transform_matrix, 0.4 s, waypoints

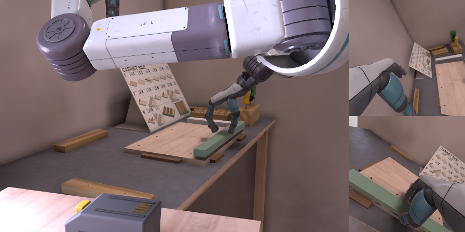R 557 -57 922, 0 -1 -100, 87 49 -1, 41, tips 23 26 153, 31 87 155, 6 87 154. L 733 278 1314, 0 0 -100, -87 49 0, 119, tips 21 14 152, 30 -130 154, 6 -130 154. Base. Camera -449 855 1259, 80 -56 -21, -57 -82 0
right matrix: -0.492 0.871 0.000 0.557 0.871 0.492 -0.010 -0.057 -0.009 -0.005 -1.000 0.922; gripper: 0.041; thumb: 0.023 0.026 0.153; index: 0.031 0.087 0.155; middle: 0.006 0.087 0.154
left matrix: -0.488 -0.873 -0.001 0.733 -0.873 0.488 -0.002 0.278 0.002 0.000 -1.000 1.314; gripper: 0.119; thumb: 0.021 0.014 0.152; index: 0.030 -0.130 0.154; middle: 0.006 -0.130 0.154
base: 0.000 0.000 0.000

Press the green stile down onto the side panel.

right matrix: -0.485 0.875 -0.005 0.602 0.875 0.485 -0.006 -0.105 -0.002 -0.008 -1.000 0.946; gripper: 0.050; thumb: 0.022 0.022 0.153; index: 0.030 0.093 0.155; middle: 0.006 0.093 0.154
left matrix: -0.488 -0.873 -0.002 0.733 -0.873 0.488 -0.002 0.279 0.003 0.000 -1.000 1.313; thumb: 0.021 0.013 0.152
